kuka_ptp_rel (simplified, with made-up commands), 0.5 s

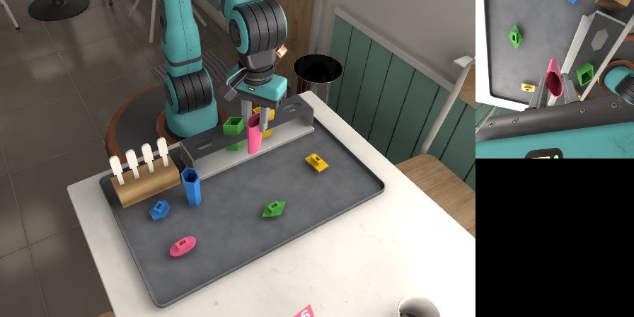R joints 10 -9 116 0 73 -127, 545 -91 154, 0 -1 -100, -90 -45 0, 27. Camera 1082 -497 770, -56 38 -73, 57 82 -2

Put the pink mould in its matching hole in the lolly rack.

PTP_REL {A1 -13.27, A2 -5.16, A3 1.31, A4 0.10, A5 3.75, A6 32.89}
GRIP(22.0)
